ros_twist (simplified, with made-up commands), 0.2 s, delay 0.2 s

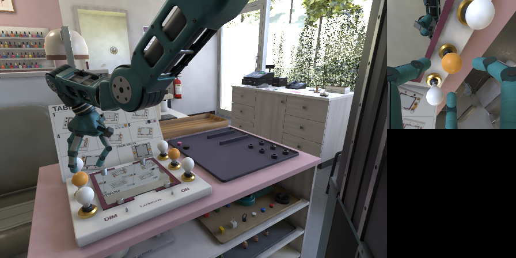R 576 -108 139, 18 19 -96, 65 72 26, 74, tips 0 -45 152, 39 23 153, -39 23 152. Base. Camera 64 347 427, 31 -90 -30, -95 -32 -2

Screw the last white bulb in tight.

twist: {linear: {x: 0.026, y: -0.002, z: 0.001}, angular: {x: -0.01, y: 0.01, z: 1.82}}
gripper: {position: 0.074}
thumb: {thumb_x: 0.000, thumb_y: 0.000, thumb_z: 0.000}
index: {index_x: 0.000, index_y: 0.000, index_z: 0.000}
middle: {middle_x: 0.000, middle_y: 0.000, middle_z: 0.000}
cmd_vel: {linear: {x: 0.000, y: 0.000}, angular: {z: 0.00}}
